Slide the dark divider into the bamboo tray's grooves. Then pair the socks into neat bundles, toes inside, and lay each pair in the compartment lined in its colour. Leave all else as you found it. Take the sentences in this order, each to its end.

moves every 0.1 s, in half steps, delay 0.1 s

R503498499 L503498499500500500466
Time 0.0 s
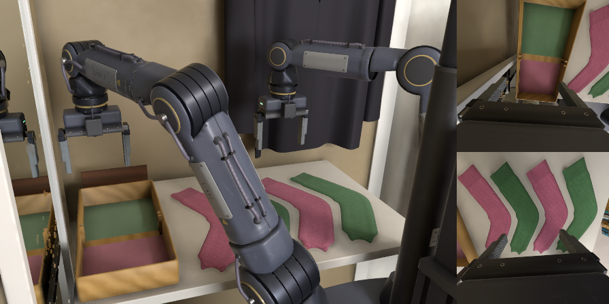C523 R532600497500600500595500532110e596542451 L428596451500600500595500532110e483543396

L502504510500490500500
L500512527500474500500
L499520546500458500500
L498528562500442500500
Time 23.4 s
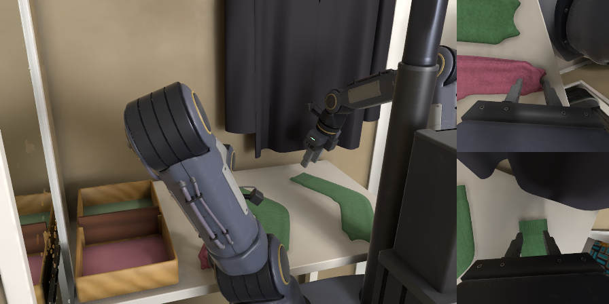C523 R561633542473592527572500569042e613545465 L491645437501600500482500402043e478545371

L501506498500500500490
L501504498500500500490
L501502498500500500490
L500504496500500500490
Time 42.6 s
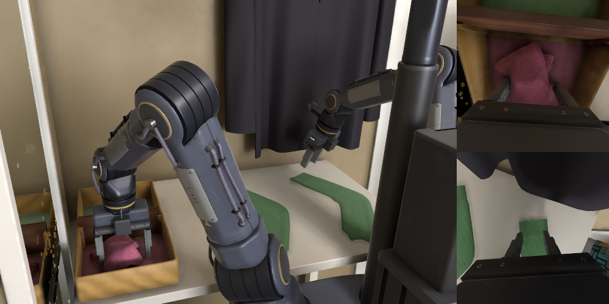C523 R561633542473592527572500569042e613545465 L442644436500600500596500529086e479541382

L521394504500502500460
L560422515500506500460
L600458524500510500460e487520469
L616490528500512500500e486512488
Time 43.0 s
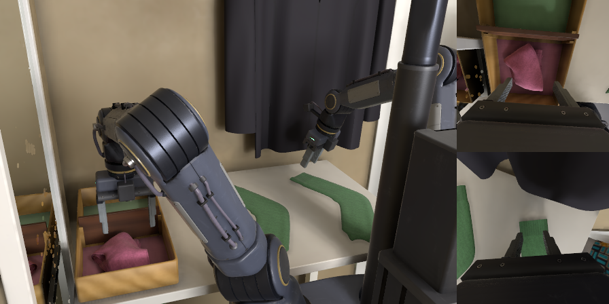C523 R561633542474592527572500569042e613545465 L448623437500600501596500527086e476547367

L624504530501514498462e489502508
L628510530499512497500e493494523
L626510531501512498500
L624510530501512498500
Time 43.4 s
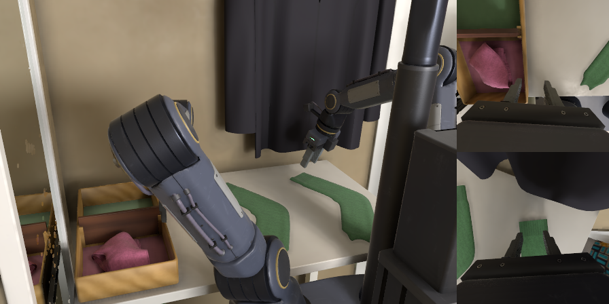C523 R561633542474592527572500569042e613545465 L473623444500600500598500518046e474548367

L626510531501514498500
L626510531501514498500
L626510531501512498500
L627512529499512497500
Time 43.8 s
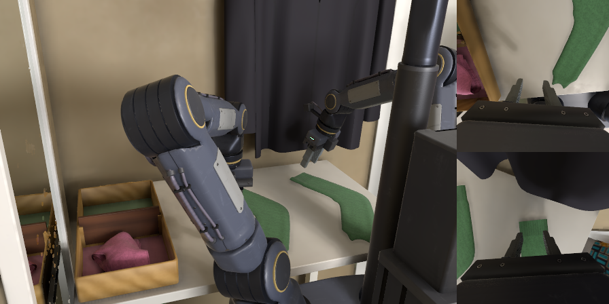C523 R561633542474592527572500569042e613545465 L500626451500600501600500508041e476543380

L624512530499512497500
R501498498 L626510531501512498500
L626510531501512498500
L624510530501514498500e581488575
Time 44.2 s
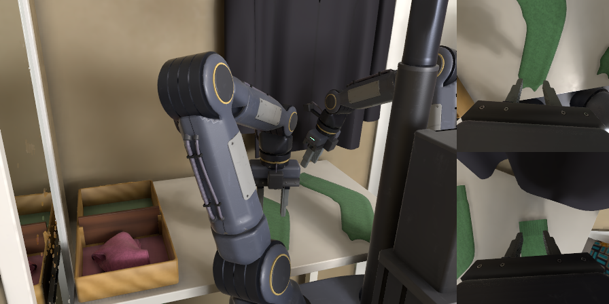C523 R561633542473592527572500569042e613545465 L527628457500600500600500499041e487538398

L626510531501514498500e587496572
L626510531501512498500
L626512531501512498500
L621510531501512498500
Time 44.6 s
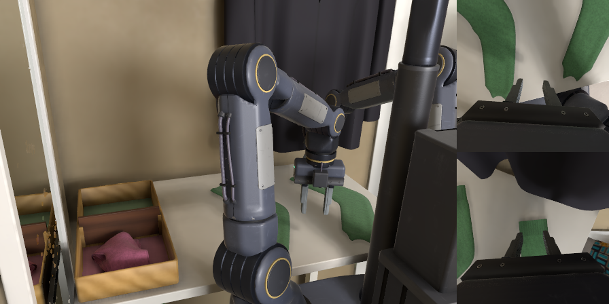C523 R561633542473592527572500569042e613545465 L553631464500600500599500489041e505537414

L612510528501512498500
L590508522501510498500
L565506513501506498500
L532502508
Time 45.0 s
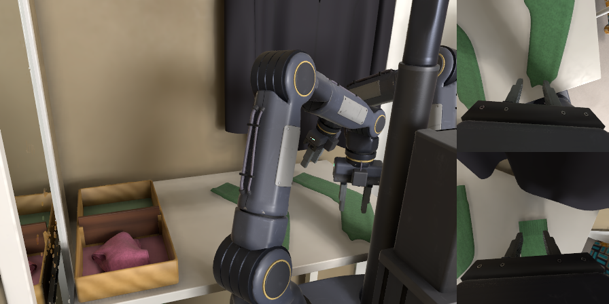C523 R561633542473592527572500569042e613545465 L575633470500600500598500481041e522541425

L513500502
hold
hold
hold
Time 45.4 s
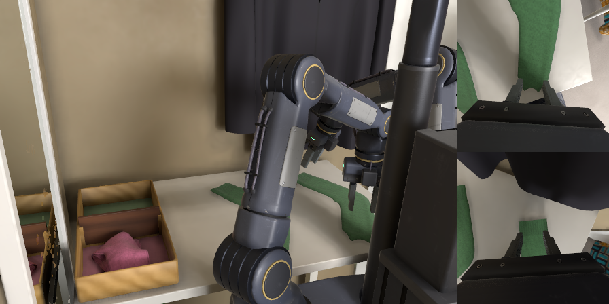C523 R561633542473592527572500569042e613545465 L582633471500600500598500480041e526542427

R498518499 L498520499
R497540501 L501540498500498500500
R497548501499500497500 L501548498500496500500
R497544501 L501546498
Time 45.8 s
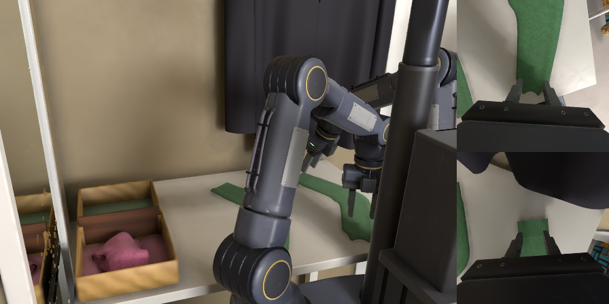C523 R561639542474593527572500569042e612546467 L582639471500600500598500481041e527543428

R496538498 L500540500
R499532497500500500460 L498532499500500500460
R499518497500500500460 L499518497500500500460
R498506499500500500490 L499506497500500500490
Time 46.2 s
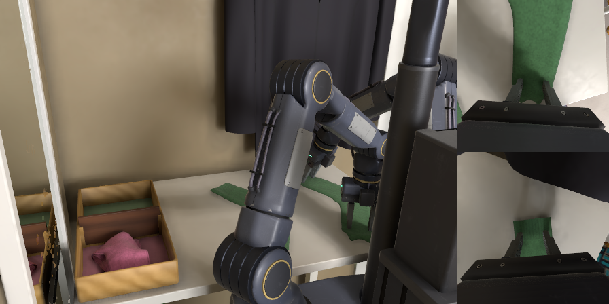C523 R561646542474593527572500569042e610548471 L582647471500600500598500481041e530545431

R498504499500500500490 L498506499500500500490
R501504498500500500490 L498504499500500500490
R501504498500500500490 L499504497500500500490
R501504498500500500490 L499504497500500500490
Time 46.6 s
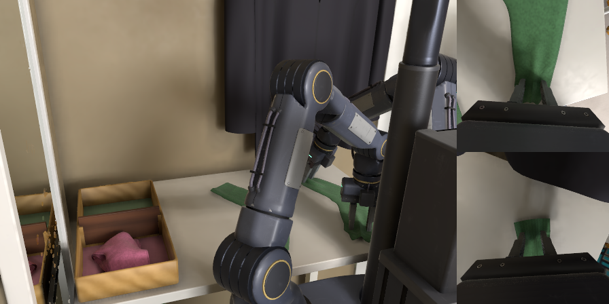C523 R560646542474593527572500570032e610548471 L582647472500600500598500482031e530545431

R501504498500500500490 L499504497500500500490
R499504497498500499491 L498504499500500500491
R499504497498500499491 L496504498499500502490
R499504497500500500490 L496504498499500502490
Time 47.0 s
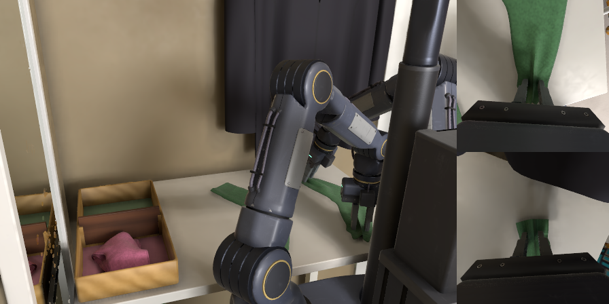C523 R560646543474593527572500570016e610548471 L582647472501600500598499482021e530546431

R502504496500500500495 L499504497500500500490
L499504497500500500495
L499504497500500500495
L497504496500500500494
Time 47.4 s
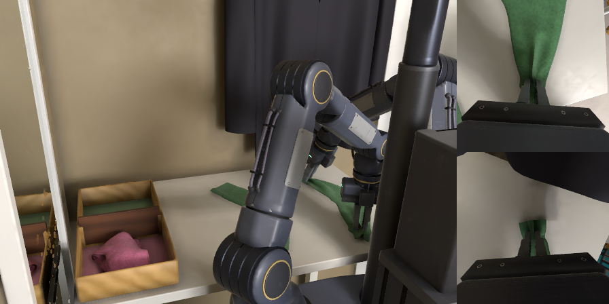C523 R560646543473592527572500570006e610548471 L582647472500600500598500482011e530546431

L497504496500500500495
hold
hold
R499504497499500497490
L499506497499500502490
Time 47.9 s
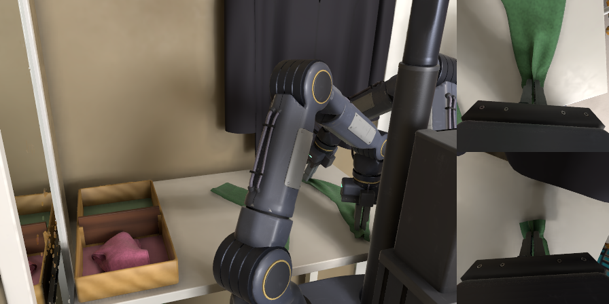C523 R561646542473592527572500570004e610548471 L582647472501600500598499482004e530545431

hold
hold
hold
hold
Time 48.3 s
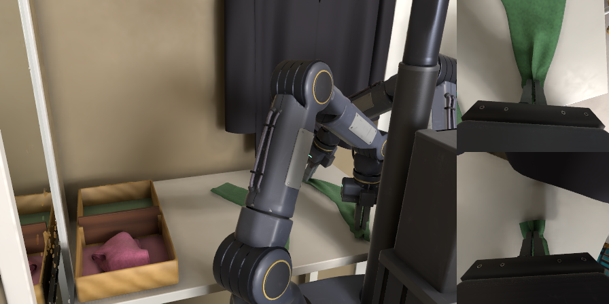C523 R561646542474593527572499570003e610548471 L582647472500600500598500482004e531546431

hold
hold
R496478495 L493480496
R489448495 L488452494
R475422492 L478426491
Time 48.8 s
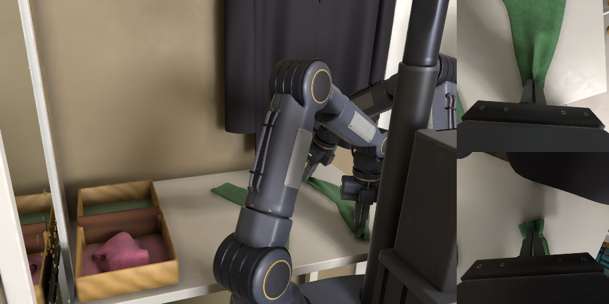C523 R560643542474593527572500570003e610548470 L581644471500600500598500482004e530545430

R462418487 L466418487
R439434480 L445432481500498500500
R419456474499498502500 L425454475
R407480470 L413476473500496500500
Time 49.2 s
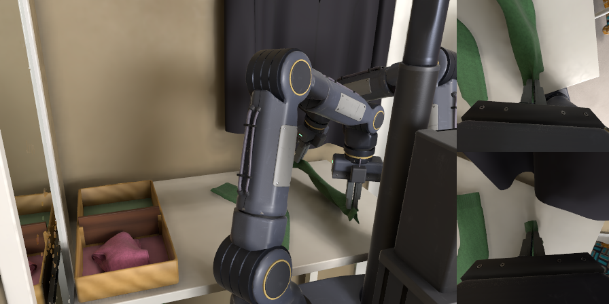C523 R552629540474593527572500570003e608545465 L574630469500600500598500482004e519540423

R406494469500496500500e445502501 L407492470
R404500469 L406500468499496502500
R404500469502496501500 L408500469
R406502469 L409504471500496500500
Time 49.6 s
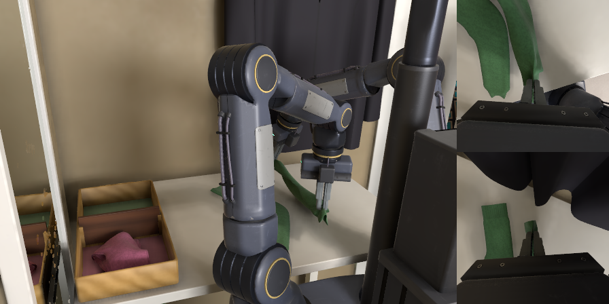C523 R529627533474593526570500572003e597545465 L552627462500600500599500485004e503537412

R406508469499498502500 L410512470
R413526473499498502500 L420532472
R421546475 L429552477499498502500
R437560479 L442564481
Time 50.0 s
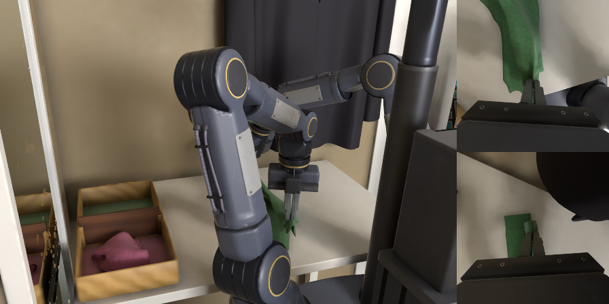C523 R511629527473593525569500573003e584548466 L535631457501600500599499486004e491537402

R452564484 L456562484
R469554491 L474550489
R483540494500498500540 L486536493500500500540
R496518495500498500540 L495516497500500500540
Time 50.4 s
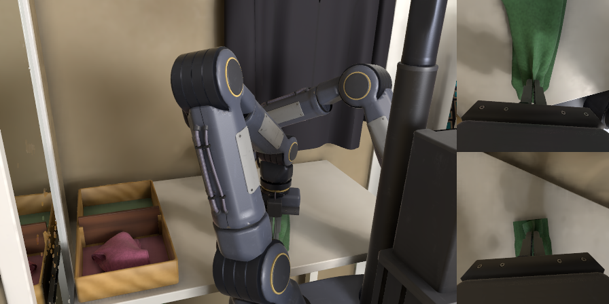C523 R499644524473593525568500573003e573554468 L524645454500600500599500487004e489537403

R499502497500500500540 L500502500500500500540
R501498498500500500540 L503498499500500500540
R502498501500500500536 L503498499500500500540
L503498499500500500531
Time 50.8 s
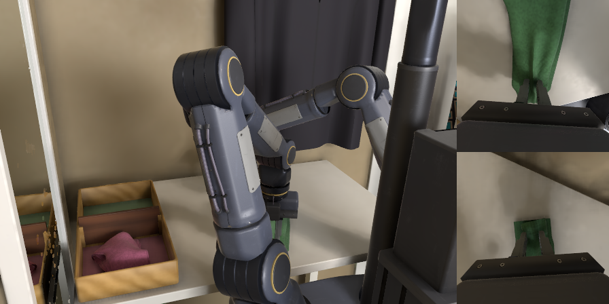C523 R498645524473593525568500573032e571555469 L524646454501600500599499487022e490537404

R501498498
L501500498
hold
hold
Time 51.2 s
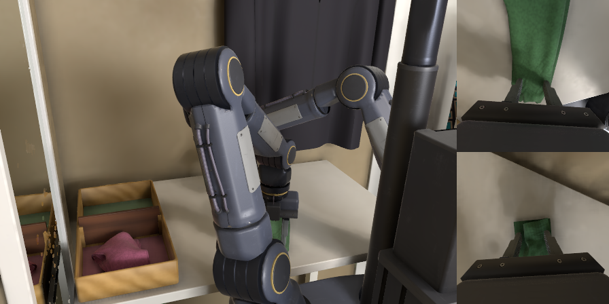C523 R498645524473593525568500573046e571555469 L524646454501600500599499487043e490537404

hold
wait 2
R503470499 L501470498502502501500
R509442500500500500540 L501442498502510501496
R538432500496502498540 L501448494500534500500
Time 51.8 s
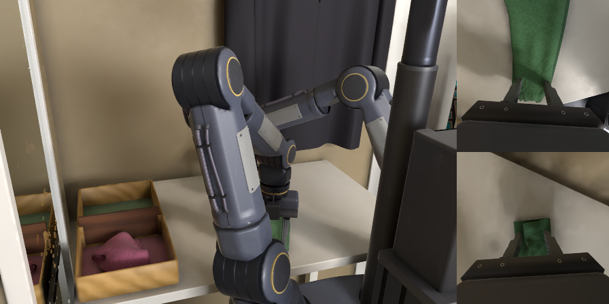C523 R498643524473593525568500573046e572554468 L524644454500600500599500486046e489537402

R575442503492502494540 L500468491500560500500
R605464505491502491540 L501482489500572500500
R620482503490504488540 L501490489499574502500
R628490505489504487540 L501492489499578502500
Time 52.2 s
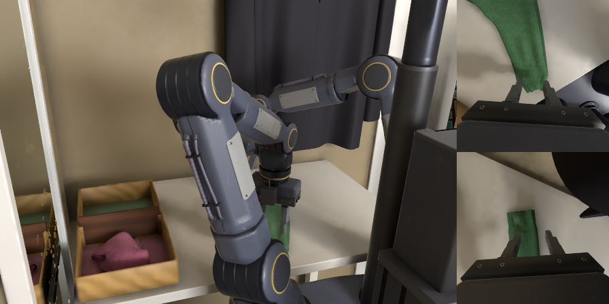C523 R513631524477595521569501572059e584548466 L524635452501600500587499450042e485538396

R622492504488504489537 L499492488500576500500
R626492504489504487500 L499492488501578498500
R624492503489504487500 L501494489502574501500
R628492505489504487500 L501494489502574501500
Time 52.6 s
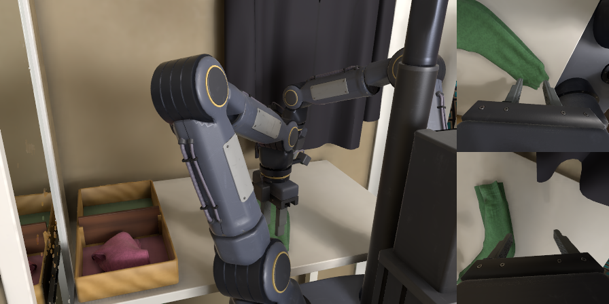C523 R540629525485598514571501570086e599544464 L523634450501600500545500411042e483539393

R623492505489504487500 L501492489500568500500
R622490504489504487500 L498494490500556500500
R613490504488504489500 L499496493500540500500
R587494502491502491500 L500498496500520500500
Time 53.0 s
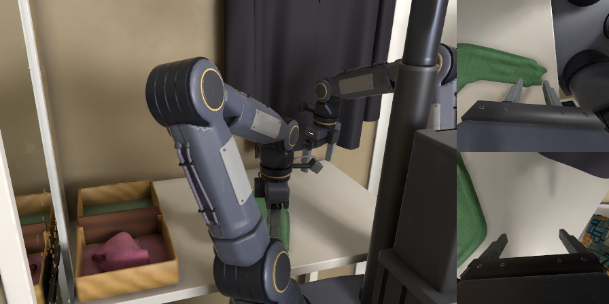C523 R568627527495600505574500568110e610543461 L523632448500600500496500400042e482539391

R564494502495502493500 L501498498
R531496500
R509498500
hold
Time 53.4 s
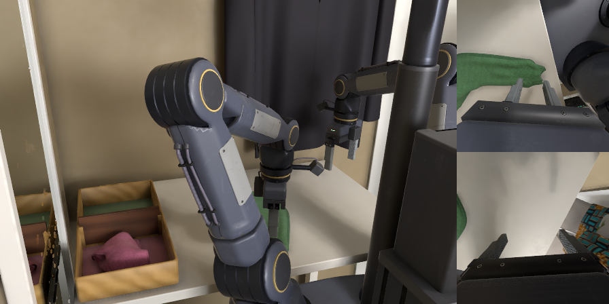C523 R582626527499600500574500567110e614543460 L523632448501600500487500401042e482539391

hold
hold
L497520496500502500500
L494540495500504500500
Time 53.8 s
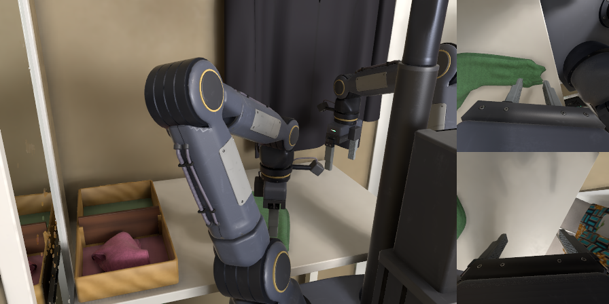C523 R582626527499600500574500567110e614543460 L523632448501600500487500401042e482539391

L493550492499504502500
L495550493
L497542496500502500500
L499532497500502500460
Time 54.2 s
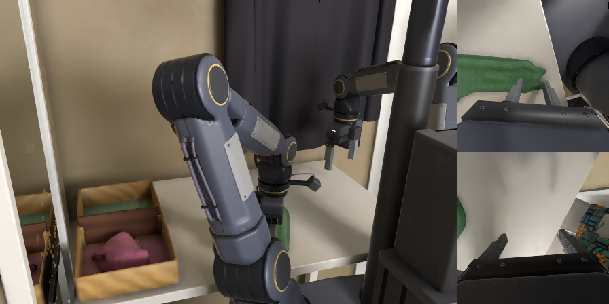C523 R582626527499600500574500567110e614543460 L522642447500600500485500401042e484538396

L501520498502500501460
L501508498502500501490
L499502497500500500490
L499504497498500499490
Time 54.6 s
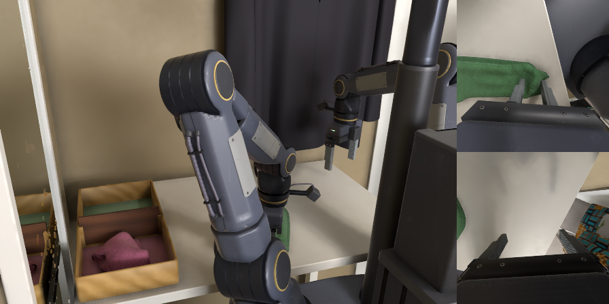C523 R582626527499600500574500567110e614543460 L522647447500600501484501401032e485538399

L500504496498500499490
L500502496499500502490
L499502497499500502490
L499504497498500499490
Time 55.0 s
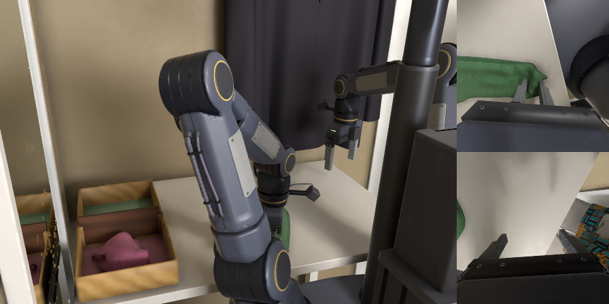C523 R582626527499600500574500567110e614543460 L522647447500600501484501401023e485538399

L498504495498500499490
L498502495499500502493
L500504496499500502495
hold
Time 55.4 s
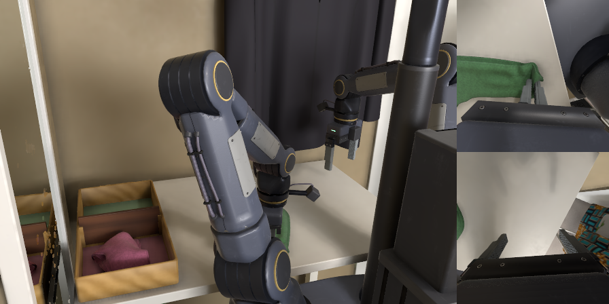C523 R582626527499600500574500567110e614543460 L522647447500600501484501401006e485538399

hold
L498478508498496499500
L496448521498492499500
L495424531500490500500
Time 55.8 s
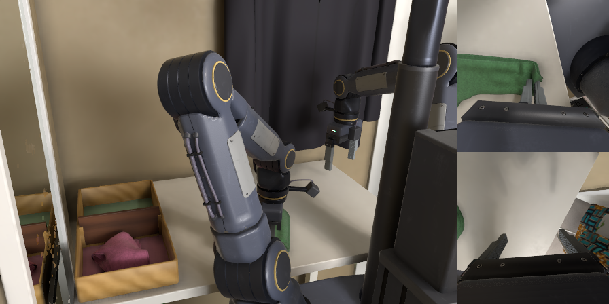C523 R582627527499600500574500567110e614543460 L522645448500600500485500401005e485538398

L494414538500488500500
L491414552500482500500
L489428566500476500500
L487444581500470500500e527492543
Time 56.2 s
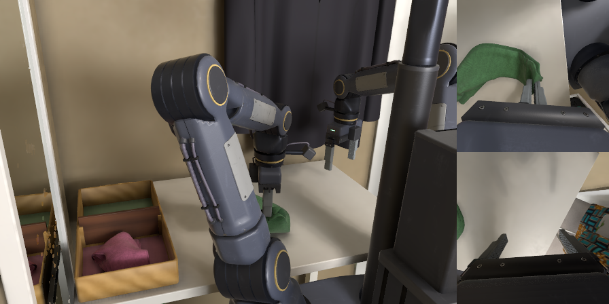C523 R581626527499600501574500567110e614543460 L520626459500600500497500400005e483539394

L487460588500468500500
L487480590499466502500
L485500591500464500500
L487520586500464500500
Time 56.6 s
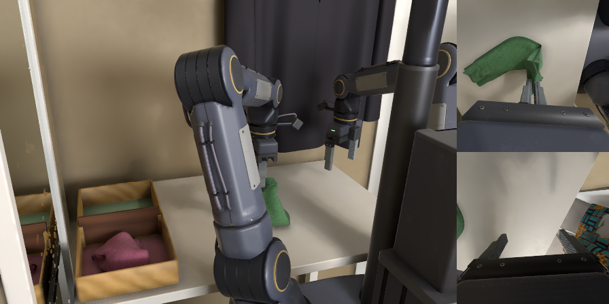C523 R582626527499600501574500567110e614543460 L518618476500600499519499402005e490537407

L487534583502464501500
L488540575502468501500
L489544569503472499500
L491546552503480499500
